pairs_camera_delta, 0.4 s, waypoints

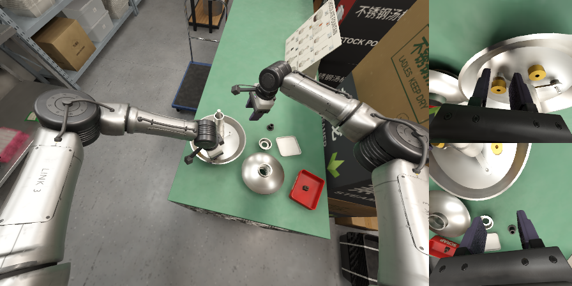R 152 -126 644, -19 45 88, -14 -89 42, 52. L 0 33 677, 17 35 92, -44 -81 39, 33. Base. Camera 716, 0 -43 -90

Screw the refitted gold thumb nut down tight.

R: position x=+0 y=+0 z=+0 | L: position x=+6 y=+5 z=-3 rotation rx=+0.0 ry=-14.6 rz=-29.5 | base forward=+0 left=+0 turn_left=+0.0
